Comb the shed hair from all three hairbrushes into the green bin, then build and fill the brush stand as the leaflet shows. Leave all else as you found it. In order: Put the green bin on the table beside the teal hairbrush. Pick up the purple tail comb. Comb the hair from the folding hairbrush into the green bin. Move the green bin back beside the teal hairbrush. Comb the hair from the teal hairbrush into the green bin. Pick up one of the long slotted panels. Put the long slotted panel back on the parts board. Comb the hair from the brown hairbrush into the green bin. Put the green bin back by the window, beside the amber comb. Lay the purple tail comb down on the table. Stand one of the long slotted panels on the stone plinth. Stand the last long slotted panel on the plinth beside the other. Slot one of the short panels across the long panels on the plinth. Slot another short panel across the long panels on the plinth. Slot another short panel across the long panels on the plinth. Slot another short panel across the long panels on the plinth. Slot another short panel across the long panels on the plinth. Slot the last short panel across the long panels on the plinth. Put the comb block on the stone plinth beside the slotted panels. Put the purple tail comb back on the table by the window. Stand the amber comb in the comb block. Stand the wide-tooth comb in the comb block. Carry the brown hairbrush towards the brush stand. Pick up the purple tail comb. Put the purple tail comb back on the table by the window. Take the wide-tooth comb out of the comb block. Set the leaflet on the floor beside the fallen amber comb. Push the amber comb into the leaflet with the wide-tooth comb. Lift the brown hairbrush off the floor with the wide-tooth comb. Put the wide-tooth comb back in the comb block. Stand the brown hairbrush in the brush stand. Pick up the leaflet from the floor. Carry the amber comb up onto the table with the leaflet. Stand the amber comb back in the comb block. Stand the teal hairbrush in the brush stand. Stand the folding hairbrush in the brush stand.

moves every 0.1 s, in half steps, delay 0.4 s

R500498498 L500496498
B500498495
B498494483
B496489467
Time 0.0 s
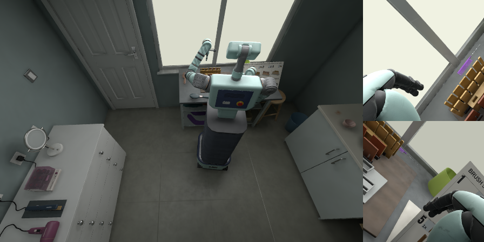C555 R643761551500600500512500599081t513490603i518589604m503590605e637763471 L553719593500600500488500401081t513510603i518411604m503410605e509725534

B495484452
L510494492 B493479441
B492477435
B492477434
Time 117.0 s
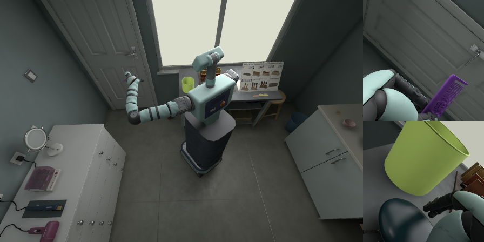C555 R525799540489599500501500600081t513490604i518588605m503588605e604759524 L383701501467582547547557433000t513469604i518459605m503458605e417692393

hold
hold
R502498501
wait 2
R503498499
hold
Rt500501501i500498501m500498500
Rt500504501i500495501m500495500
Rt500505501
Rt500505501i500495500m500495500
Ri500496500m500495500
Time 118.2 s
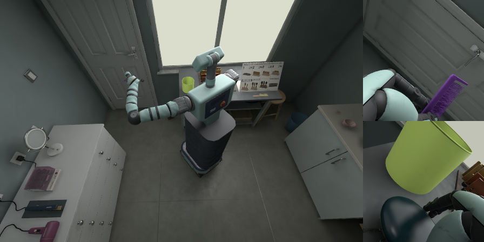C555 R525800540489599500501500600081t513490604i518588605m503588605e604759524 L383701501467582547547557433000t513469604i518459605m503458605e417692392

Rt500503500i500496500m500495500
Ri500496500m500495500
Ri500496500m500495500
Rt500502499i500496500m500495500
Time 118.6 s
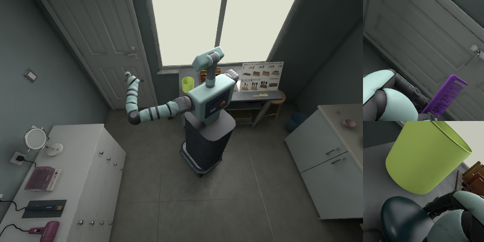C555 R525800540489599500501500600076t513494604i518582606m503583605e604759524 L383701501467582547547557433000t513469604i518459605m503458605e417692392

Rt500503500i500496500m500495500
Rt500505500i500496500m500495500
Rt500499500i500501500m500495500
Rt500499500m500495500
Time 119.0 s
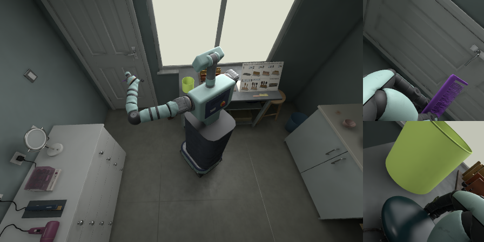C555 R525800540489599500501500600067t513498605i517577606m503577605e604759524 L383701501467582547547557433000t513469604i518459605m503458605e417692392

Rt500506501i500497500m500499500
Rt500513501i500493500m500499500
Rt501518500i500490500m500498499
Rt501515500m500496499
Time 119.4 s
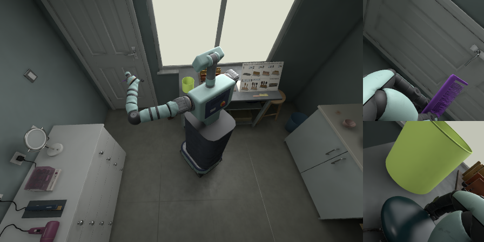C555 R525800540489599500501500600062t513499604i517575605m503572605e604759524 L383701501467582547547557433000t513469604i518459605m503458605e417692392

Ri500490500m500495499
hold
hold
hold
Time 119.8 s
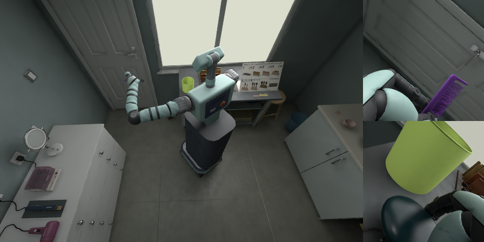C555 R525800540489599500501500600059t513501605i518574605m503571605e604759524 L383701501467582547547557433000t513469604i518459605m503458605e417692392

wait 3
Lm500503499
hold
R503496499502500501500
R503494499506500502500
R501490498512500500500
R501482498521500502500
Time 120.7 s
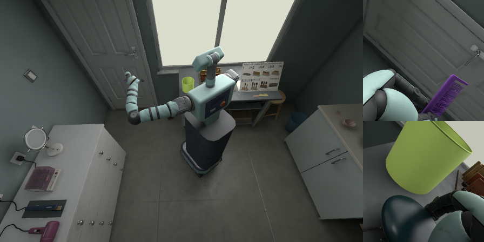C555 R525800540489599500501500600058t513501605i518574605m503571605e604759524 L383701501467582547547557433000t513469604i518459605m503458605e417692392

R504476498529500503500
R504470498541500503500e496504495
R502464497547500505500e492504497
R501458498550500504500
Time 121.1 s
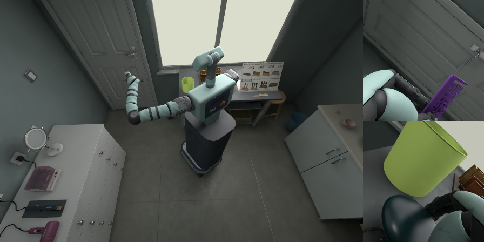C555 R525799540489599507501493600058t513501605i518574605m503571605e604760523 L383701501467582547547557433000t513469604i518459605m503458606e417692392

R501456498552500505500
R501454498552500505500e495510485
R502452501552500505500e497510483
R502450501553500504500e498506489
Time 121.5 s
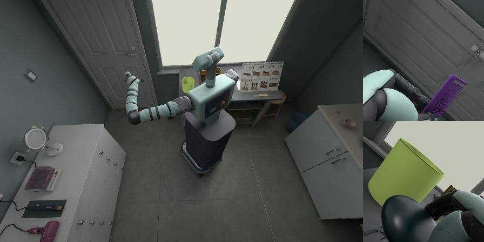C555 R525792541486592537502463593058t513501605i518573605m503570605e603761522 L383701501467582547547557433000t513469604i518459605m503458606e417692392

R503450502553500504500e497504493
R502450504552500505500e497502498
R501448506553500506500e495500504
R501448506554500505500e494496508
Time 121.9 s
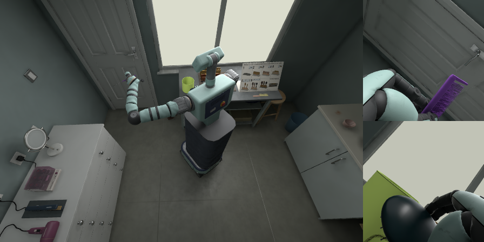C555 R524781542483570569504430572058t513501605i518573605m503570605e602763519 L383701501467582547547557433000t513469604i518459605m503458606e417692393

R503448507553500504500e495494516
R502448508550500504500e496492517
R502450508550500504500e495492518 Lt501488496m501504498
R503456507544500505500
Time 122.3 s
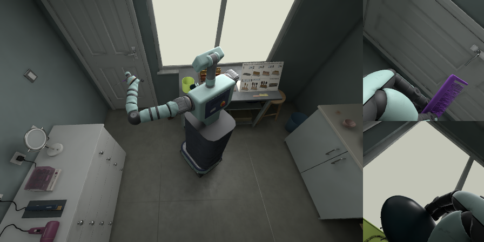C555 R524769544481537591507408539058t513501605i518573605m503570605e601763518 L383701501467582547547557433000t513469604i518459605m503458606e417692393

R501464506538500504500
R501472506528500502500
R502482504516500501500
R503488499509500501500
